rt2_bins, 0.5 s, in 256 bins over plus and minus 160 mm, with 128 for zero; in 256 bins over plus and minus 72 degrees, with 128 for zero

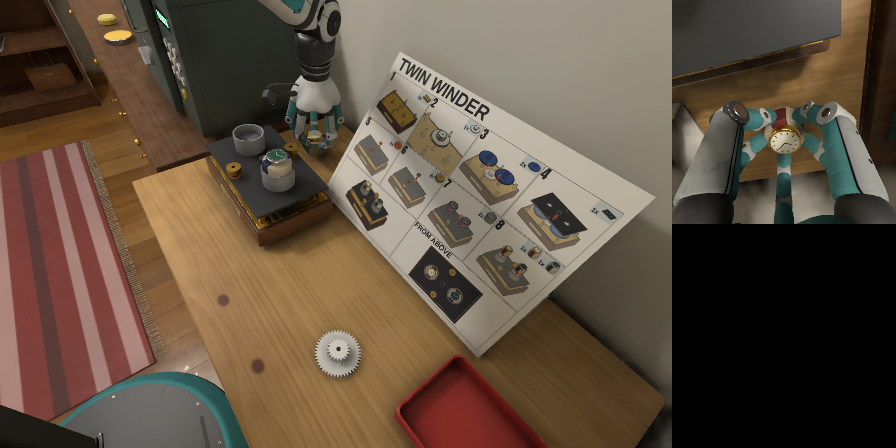R 672 365 40, 0 0 -100, 85 53 0, 44, tips 0 -29 146, 28 -9 146, 18 25 146, -18 24 146, -28 -9 146. Camera 396 -240 505, 33 57 -76, 89 -45 5

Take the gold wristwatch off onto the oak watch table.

0 128 128 125 128 128 128 166 128 114 132 146 122 134 140 144 134 116 142 134 111 122 133
